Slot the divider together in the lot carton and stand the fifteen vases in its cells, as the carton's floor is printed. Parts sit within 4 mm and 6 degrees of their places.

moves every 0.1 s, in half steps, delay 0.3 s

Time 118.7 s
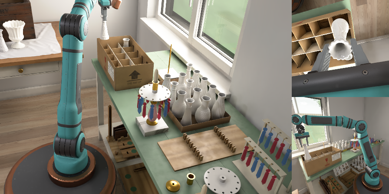C533 R439666723500600500464500593042

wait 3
R500496496
hold
hold
R498510495
R498526495
R492540493
R490548492
R488552491
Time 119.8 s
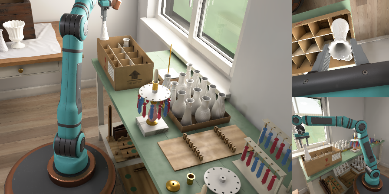C533 R439667723500600500464500593042

R492556493
R495558496
R499560497
R501572498
R503584499
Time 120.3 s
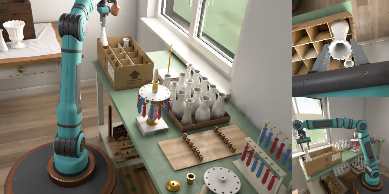C533 R438678722500600500464500593042

R503598497
R503604497
R501592496
R501576498
R499552497
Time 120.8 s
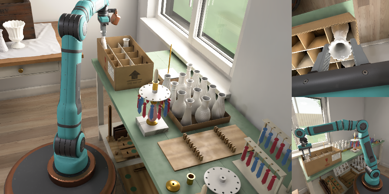C533 R438696723500600500464500593042

R499534497
hold
hold
hold
R501500498500500500513
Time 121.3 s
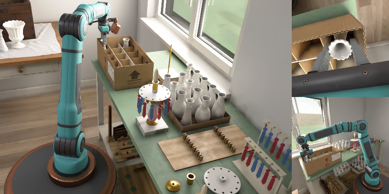C533 R438708723500600500464500593042

hold
hold
hold
R499494497
R499478497
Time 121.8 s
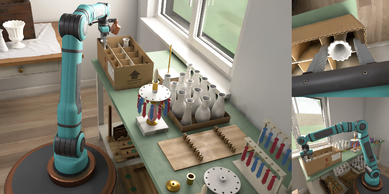C533 R438708723500600500464500593055

R501456496
R511420489
R528392477
R561388455
R593400431
R620430414
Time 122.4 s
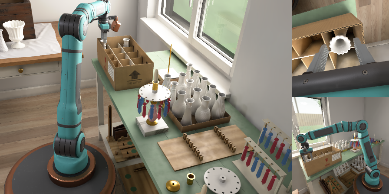C533 R440699722500600500464500593055

R634456404
R641476398
R645488398
R646494396
R647496399
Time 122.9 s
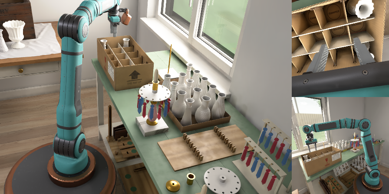C533 R462685707500600500464499593055

R647496399
R649498399
R650498402
R651498405
R654498408
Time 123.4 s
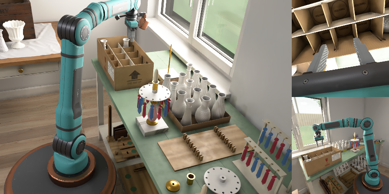C533 R490684687499600500464499593055

R656498409
R658498414
R659498416
R662500421
R664500427499500497511
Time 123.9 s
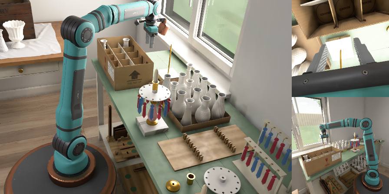C533 R520684670499600501464499593055

R662498437
R657498445
R636500459
R615500470
R593502481
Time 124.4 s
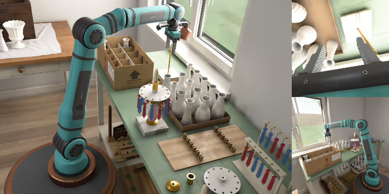C533 R552684656500600500464500593066

R580508488
R568530490
R559552493
R539558494
R523552496
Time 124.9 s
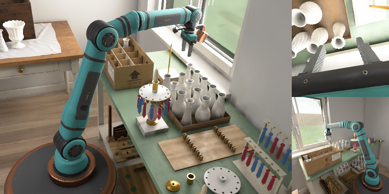C533 R571686652500600500464500593066

R508532497
hold
hold
hold
hold
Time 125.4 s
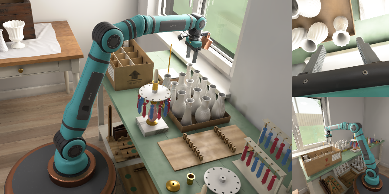C533 R577695651500600500464500593066

hold
hold
R497498501
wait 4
R498512499
R497528501
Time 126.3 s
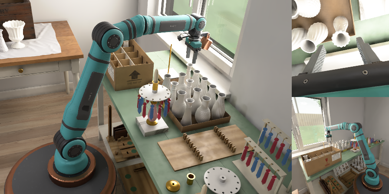C533 R577695652500600500464500593066

R497548501
R497560501
R498554499
R498544499
R498524499
hold
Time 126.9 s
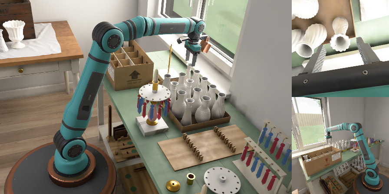C533 R576703652500600500464500593066

hold
hold
R499498497500498500460
R499498497500498500460
R499498497500500500460
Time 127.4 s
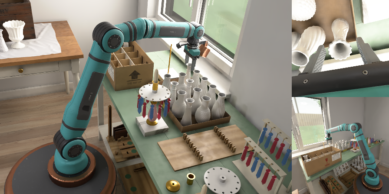C533 R576707652500600500464500593066

R498498499500500500460
R498498499500500500490
R498498499500500500490
R498498499500500500490
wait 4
R498482499
R498462499
R498430499
R493400497
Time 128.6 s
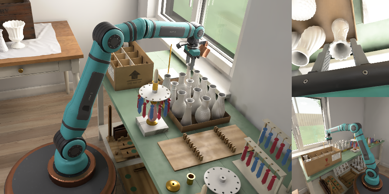C533 R576708652500600500463500593041

R470378494
R443364492
R412364489
R391372487
R378380488
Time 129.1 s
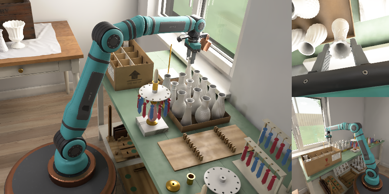C533 R574692652500600500463500593041

R369390493
R363410510
R353432528
R349458550
R348478564
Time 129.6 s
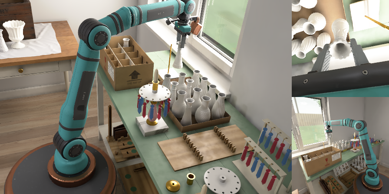C533 R553669650500600500463500593041

R348490575
R348496579
R350498580
R348498579
R350500580
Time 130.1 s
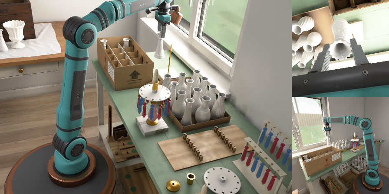C533 R524662661501600500463501593041

R348498579
R348498579
R348498579
R350498580
R350498580
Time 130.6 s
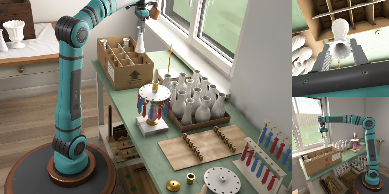C533 R494662677501600500463501593041

R352498579
R356500576
R372504567
R394508557
R426516540
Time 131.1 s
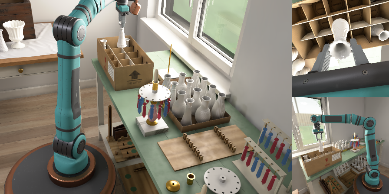C533 R465662692501600500463501593041

R454518525
R476514512
hold
hold
hold
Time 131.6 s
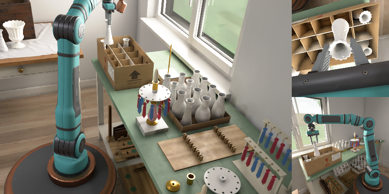C533 R448665702500600500463500593041

R499498497
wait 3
R500496496
hold
hold
R500512496
R498526495
R494542493
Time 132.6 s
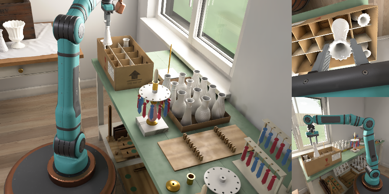C533 R447666702500600500463500593041

R490548492
R490552492
R491554494
R495558496
R497562497
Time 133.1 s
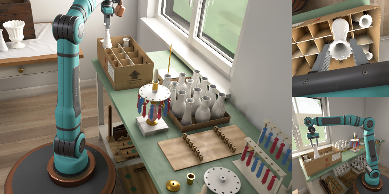C533 R446673702500600500463500593041

R501574498
R503586499
R503598499
R503602499
R501592496
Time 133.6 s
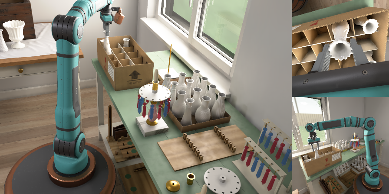C533 R446685702500600500463500593041

R501576496
R500552496
R499532497
R499516497
hold
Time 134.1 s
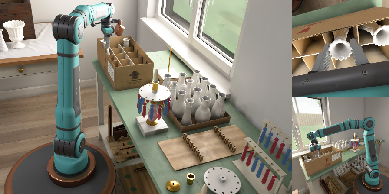C533 R446704702500600500463500593041

hold
hold
R499500497500500500514
hold
hold
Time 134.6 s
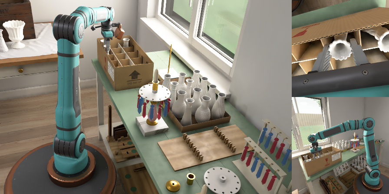C533 R446707702500600500463500593041

hold
R501486498
R501468498
R511440489
R529414471
R557408443
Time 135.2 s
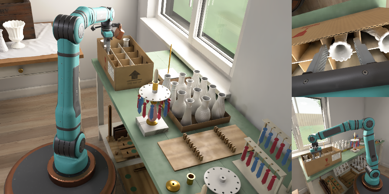C533 R446707702500600500463500593055

R588422414
R611448394
R624472382
R629488377
R631496376
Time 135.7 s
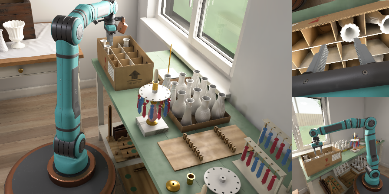C533 R455693693500600500463500593055

R632498374500500500509
R632498374
R632498374
R632498374499500497500
R634500374
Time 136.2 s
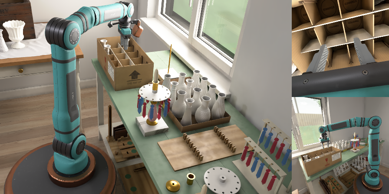C533 R481691670499600501463499593064

R634498373
R634500373
R634500372
R633500376
R630500377
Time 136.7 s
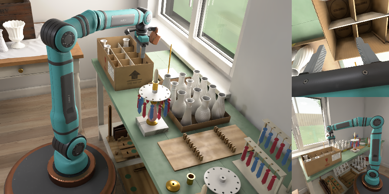C533 R507691646499600501463499593064

R621504384
R607510398
R583518421
R555526449
R529524471
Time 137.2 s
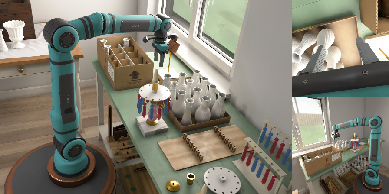C533 R532691622499600501463499593064

R511516487
hold
hold
hold
hold
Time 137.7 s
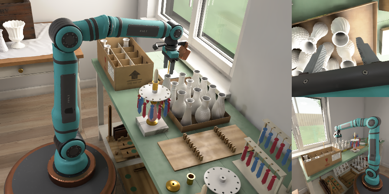C533 R541695614500600500463500593064

hold
hold
R497498501
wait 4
R498512499
R498526499
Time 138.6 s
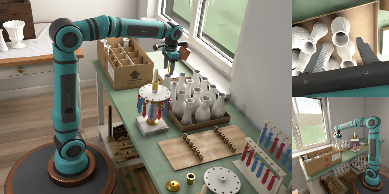C533 R541696614500600500463500593064

R498548499
R498560499
R498556499
R498542499
R498524499
R498512499
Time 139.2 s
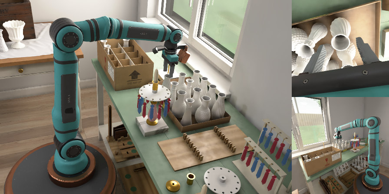C533 R541703614500600500463500593064

hold
hold
hold
R498498499500500500460
R498498499500500500460
